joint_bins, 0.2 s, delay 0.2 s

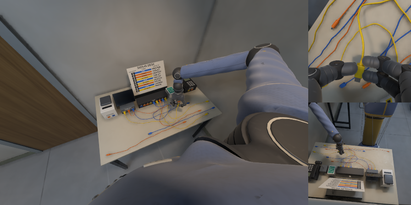R joints 81 61 -112 108 -74 -15 95, 579 -477 123, -10 -15 -98, 72 67 -18, 7, tips 0 -15 158, 15 14 160, -15 16 161. Torso joints 929. Base. Camera 126 -38 938, 57 -23 -79, -38 -92 0

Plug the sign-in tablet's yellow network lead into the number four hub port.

127 116 130 127 128 124 112 0 128 128 128 128 128 128 128 128 128 128 128 128 128
